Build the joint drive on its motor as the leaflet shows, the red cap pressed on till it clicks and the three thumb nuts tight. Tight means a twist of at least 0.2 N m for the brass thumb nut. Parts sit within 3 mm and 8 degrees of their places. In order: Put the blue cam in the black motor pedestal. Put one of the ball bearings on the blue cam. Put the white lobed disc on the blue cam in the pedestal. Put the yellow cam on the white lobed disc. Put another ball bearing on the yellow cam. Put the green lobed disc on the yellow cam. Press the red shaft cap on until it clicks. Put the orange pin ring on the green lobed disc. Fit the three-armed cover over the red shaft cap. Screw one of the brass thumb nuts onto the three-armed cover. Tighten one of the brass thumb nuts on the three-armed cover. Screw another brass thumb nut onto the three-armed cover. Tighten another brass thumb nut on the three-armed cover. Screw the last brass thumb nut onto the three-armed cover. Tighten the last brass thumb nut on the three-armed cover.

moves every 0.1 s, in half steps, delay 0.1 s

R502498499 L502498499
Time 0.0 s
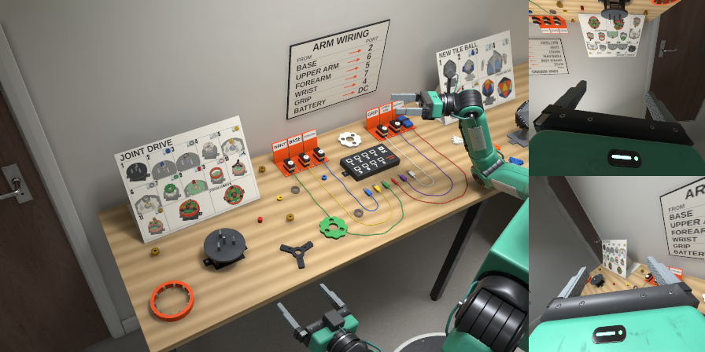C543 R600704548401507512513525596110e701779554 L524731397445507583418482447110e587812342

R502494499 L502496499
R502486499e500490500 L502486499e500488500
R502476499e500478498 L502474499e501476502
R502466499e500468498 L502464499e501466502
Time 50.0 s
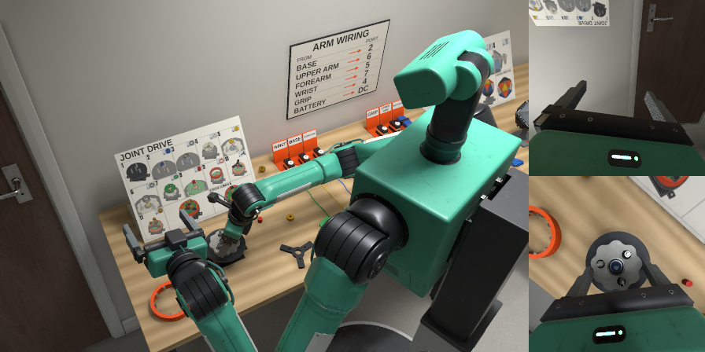C543 R473783477466594507520500598090e569742525 L447683412446508584417482448110e509765355

R502504499
hold
R502498500
hold
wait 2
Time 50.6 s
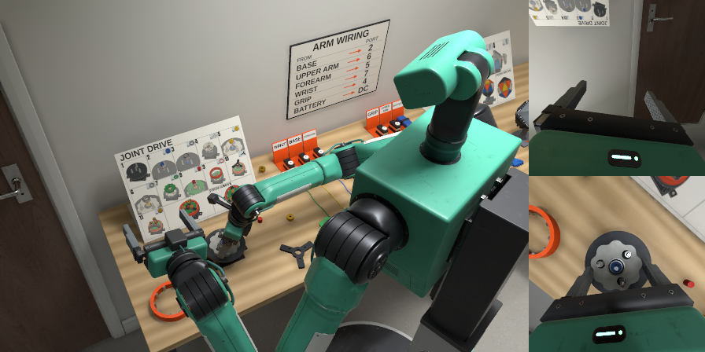C543 R473784477466594507520500598090e569742525 L447683412446507584417482448110e509765355

hold
hold
R504498501500500500511
R502498500
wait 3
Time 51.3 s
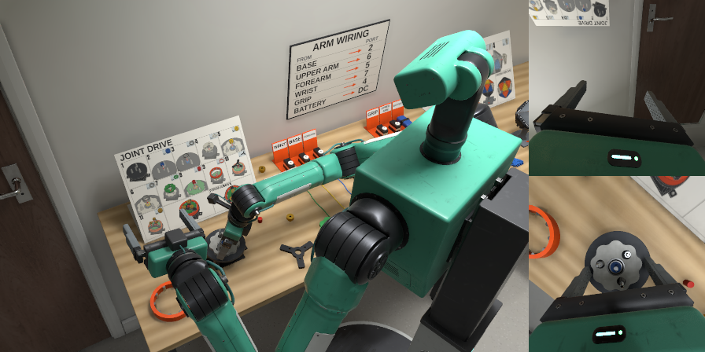C543 R473784477466594507520500598101e569742525 L447683412446507584417482448110e509765355

hold
R504478499
R504458499
R502448500
R502450500
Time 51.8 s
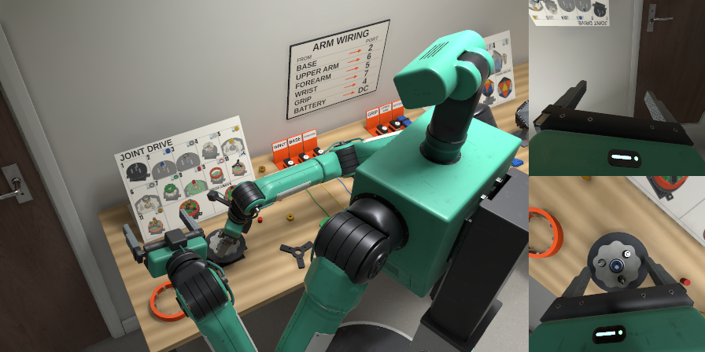C543 R473778477466594507520500598101e567740526 L447683412446507584417482448110e509765355

R502466500
hold
hold
hold
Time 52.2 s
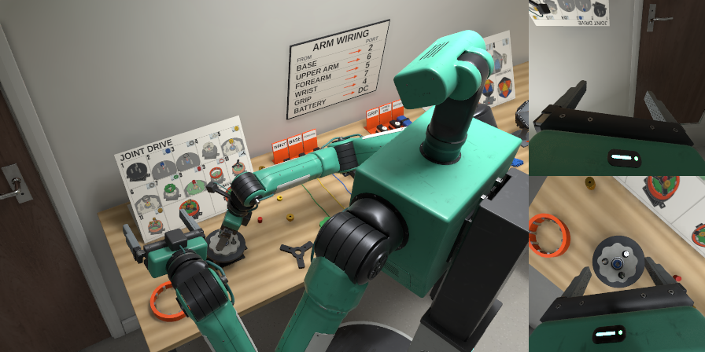C543 R473773477466594507520500598101e566738527 L447683412446507584417482448110e509765355

R515486516500492498460
R528474536501482496460
R548474563499476496460
R564482585499472496466
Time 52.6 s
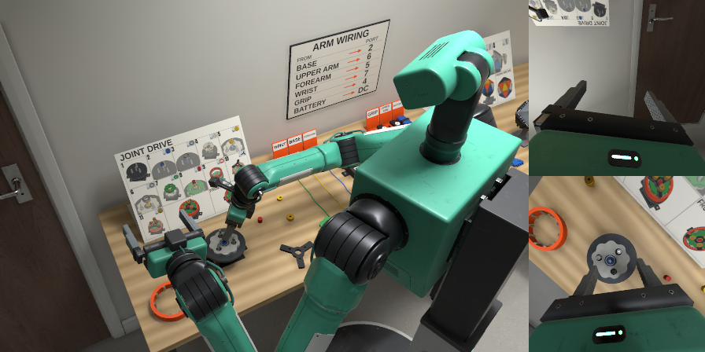C543 R479769485467594504509499600053e571736535 L447683412446507584417482448110e509765355

R573490598499468496500
R576494603501464496500e591488582
R576496603499462498500
R576500601499462498500
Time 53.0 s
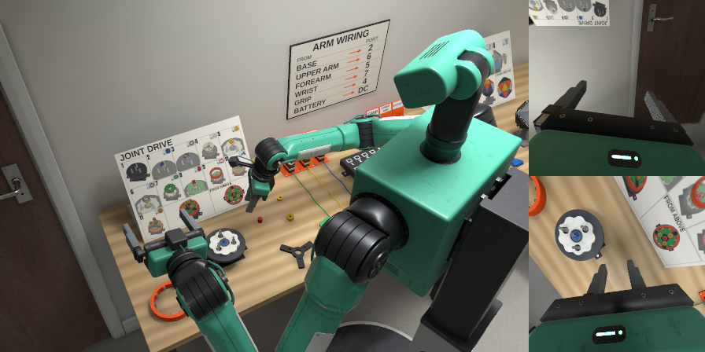C543 R494768507470595495482499598038e591733554 L447683412446507584417482448110e510765355

R576506601499462498500
R574516600498462500500
R568536595498464501500
R562558583500464502500
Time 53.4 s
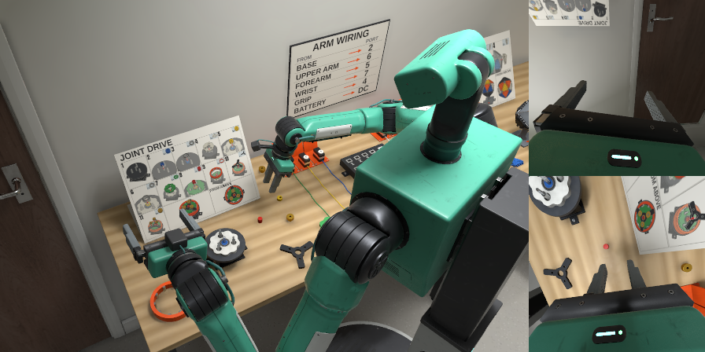C543 R510772529472595486455500589038e613729565 L447683412446507584417482448110e510765355

R547578561500466502500
R530586538498470501500
R516574518500474502500
R507550506500480502500
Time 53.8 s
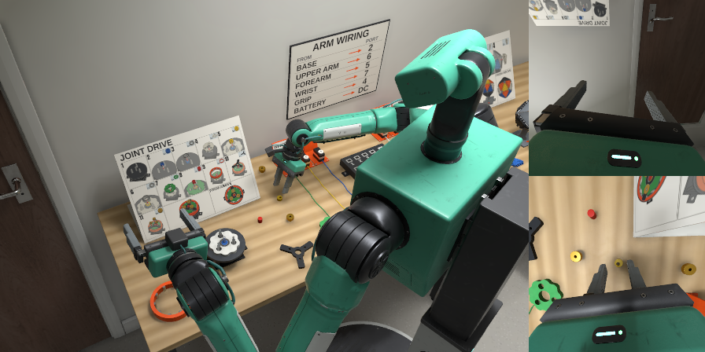C543 R517789539475595479436500577038e622731566 L447683412446508584417482448110e510765355

R504526501500488502500
hold
hold
hold
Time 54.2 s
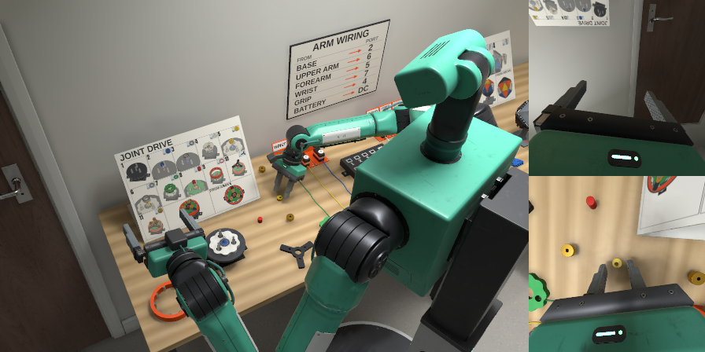C543 R517793539476594477432500573038e623732565 L447683412446508584417482448110e510765355

hold
hold
R500498498
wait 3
R502500500500488500500
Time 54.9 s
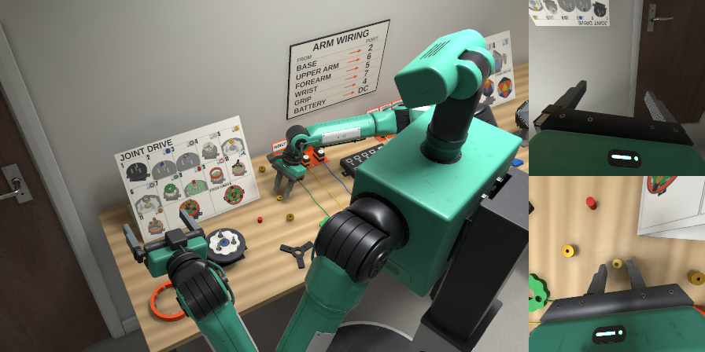C543 R517793539476594477432500573038e622732565 L447683412446508584417482448110e510765355

R500504500500474500500
R500510500500470500500
R502516499500472502500
R502518499500484502500
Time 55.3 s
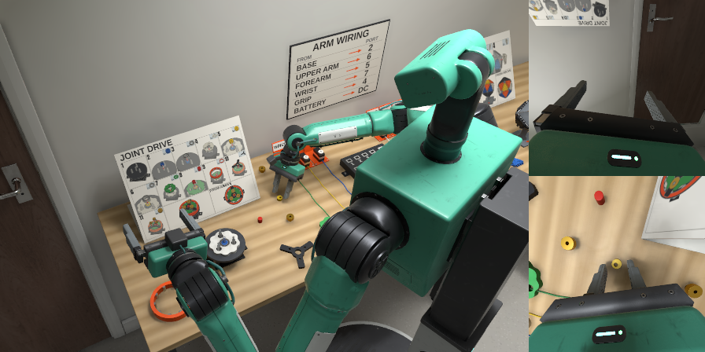C543 R517795539481594473418500558038e620732565 L447683412446508584417482448110e510765355

R502516500
R502510500
R502506499
hold
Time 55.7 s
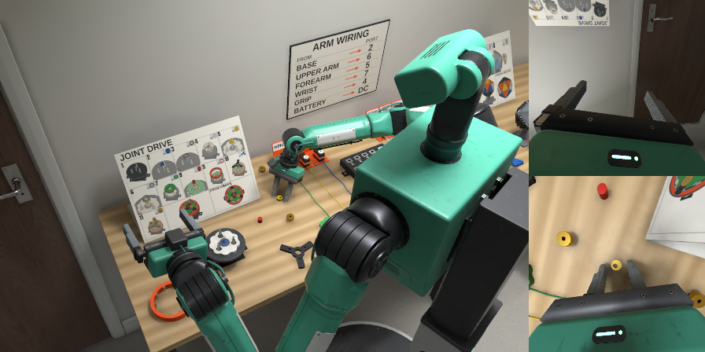C543 R517798539481594472417500556038e619733564 L447683412446508584417482448110e510765355

hold
R502500500
hold
R502500500500500500462
hold
R502498499
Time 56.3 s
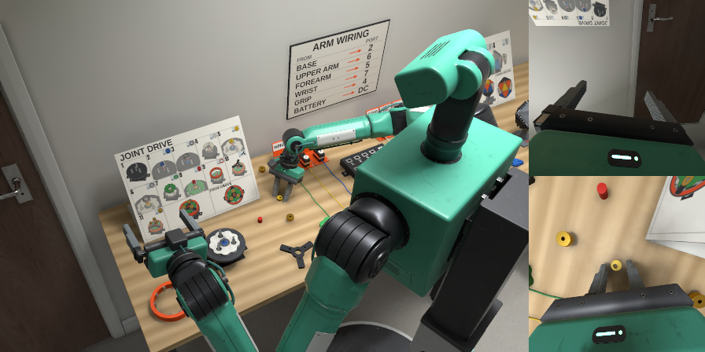C543 R517798539481594472417500556019e619733564 L447683412446507584417482448110e510765355

hold
hold
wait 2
R500474498500504500500
R496450493500512500500
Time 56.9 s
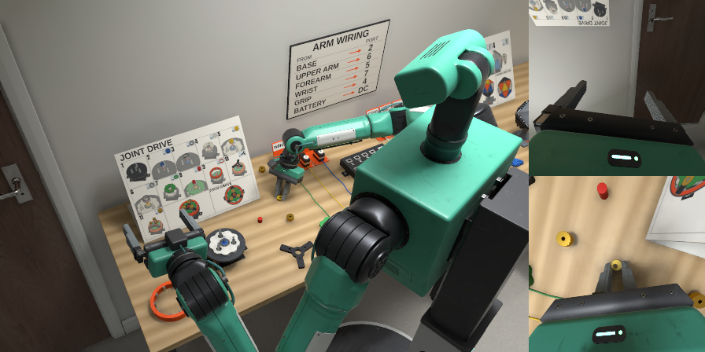C543 R517798539481594472417500556018e619732565 L447683412446508584417482448110e510765355

R480430471500520500500
R464424446500528500500
R450434426500534500500
R439450411500538500500
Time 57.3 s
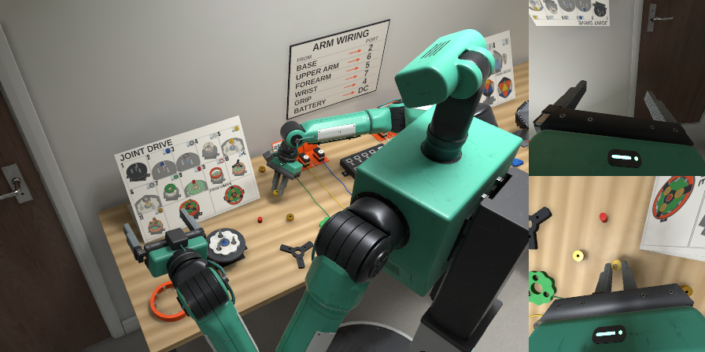C543 R511783531476594476429500570018e613730564 L447683412446507584417482448110e510765355

R434462406500542500500
R433472403500544500500
R433476402500544502500e411526443
R433476403500544502500e409524435
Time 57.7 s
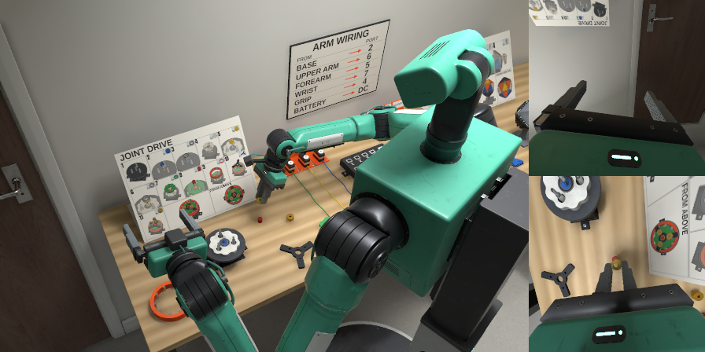C543 R496775510470594485455500589018e594735555 L447683412446508584417482448110e510765355

R435478404500542502500e407518426
R435480404502540500500
R439486411502538500500
R447492421500534502500
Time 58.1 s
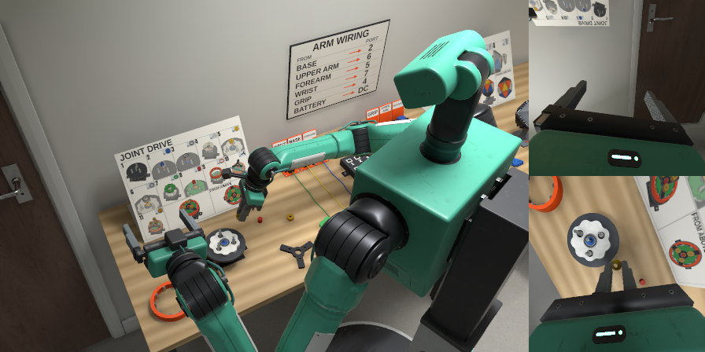C543 R479771486467594496488500599018e574737538 L447683412446508584417482448110e509765355

R464506444500526502500
R481514469500518502500
R493510488
hold
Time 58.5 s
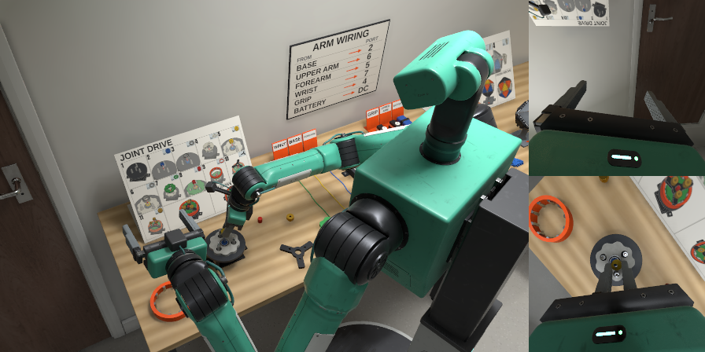C543 R473773478466594501502500600018e568738529 L447683412446508584417482448110e509765355

hold
hold
hold
R502502500
R502506500
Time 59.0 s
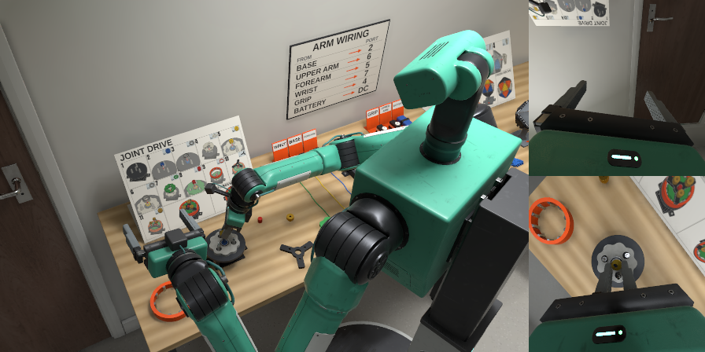C543 R473773478466594500502500600018e568738529 L447683412446507584417482448110e509765355

R502508500
R504508501
R504506499
R502504499
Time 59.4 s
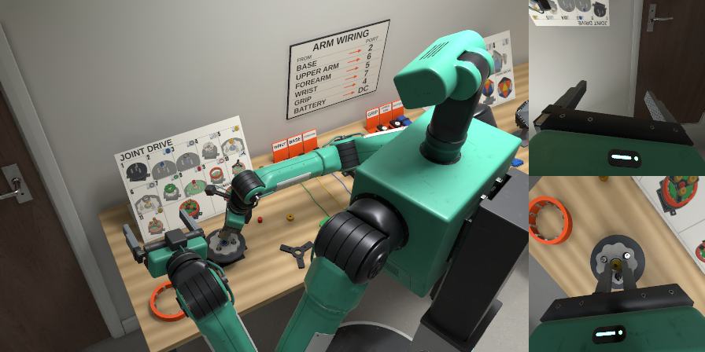C543 R473775478466594500502500600018e568739529 L447683412446508584417482448110e509765355

R502504500
R502504500
R502508499
R502510499
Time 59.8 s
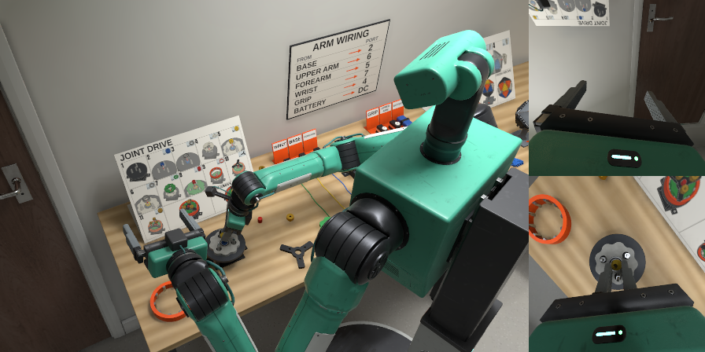C543 R473777478466594500502500600018e569740529 L447683412446507584417482448110e509765355

R502510499
R502510500
R502508500
R502508499
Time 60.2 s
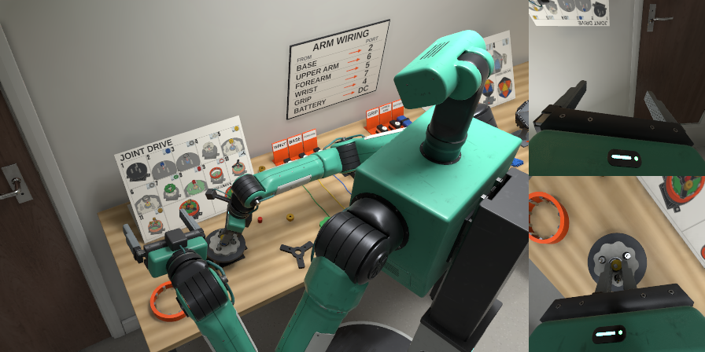C543 R473780478466594500502500600018e569740528 L447683412446507584417482448110e509765355

R502510499
R502510500
R502506500
hold
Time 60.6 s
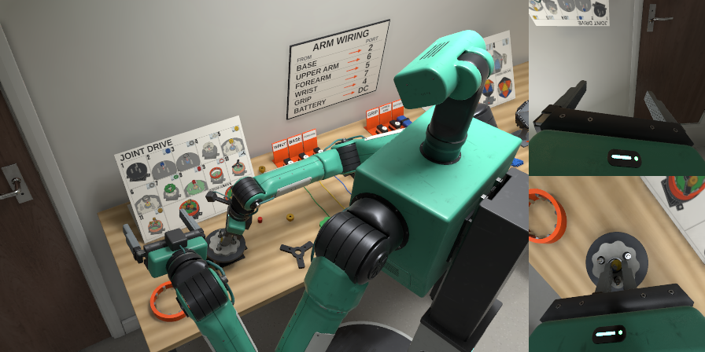C543 R473782478466594500502500600018e570741528 L447683412446507584417482448110e509765355

hold
R502500499500500500510
R502500499500500500508
R502500500
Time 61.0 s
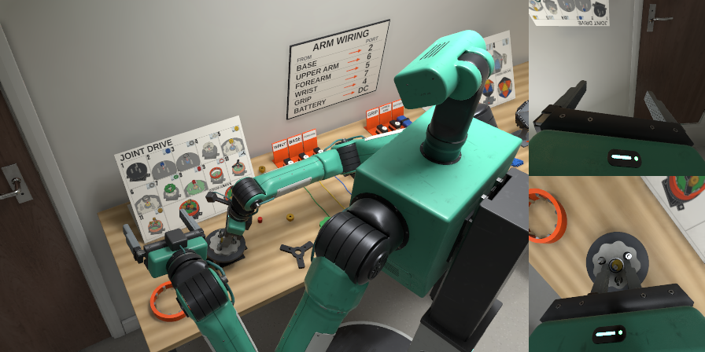C543 R473781477466594501502500600026e569741528 L447683412446507584417482448110e509765355

hold
hold
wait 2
R502484500500502500524
R502470500
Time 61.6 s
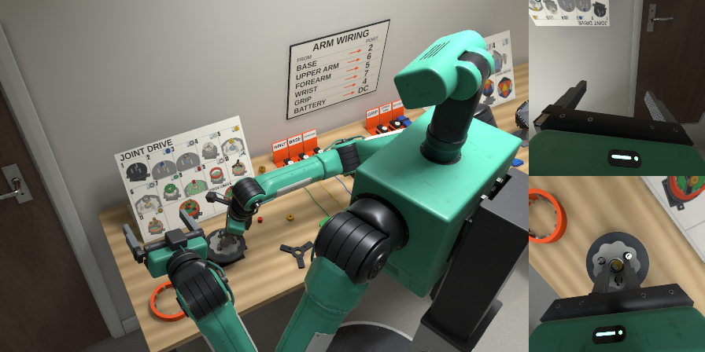C543 R473781478466594501503500600038e569741528 L447683412446508584417482448110e509765355

R502458500
R508458502500498500500
R530464511500494500500
R558476524500490498500
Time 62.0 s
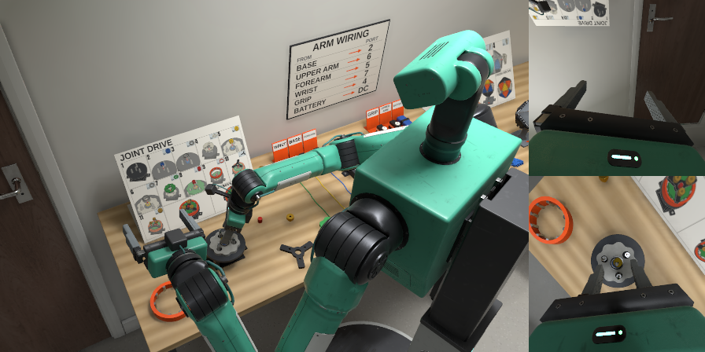C543 R477772479466594500500500600050e569738531 L447683412446507584417482448110e509765355

R588488536500486498500e561514552
R613500544500486498500
R623508546501484496500
R625510547501482496500
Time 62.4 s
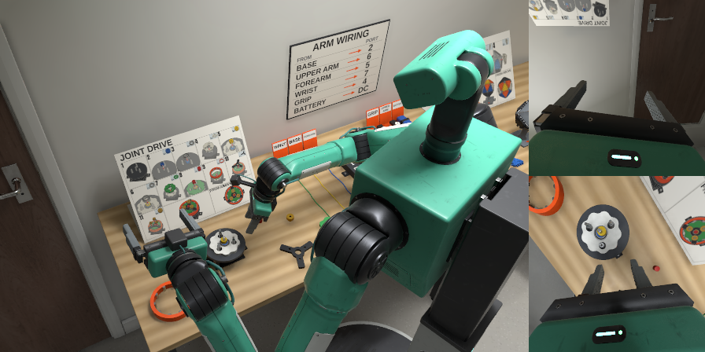C543 R498772487467594497490499599050e587741545 L447683412446507584417482448110e509765355

R623514546501480496500
R625514547501480496500
R625514547501480496500
R625514547501478496500
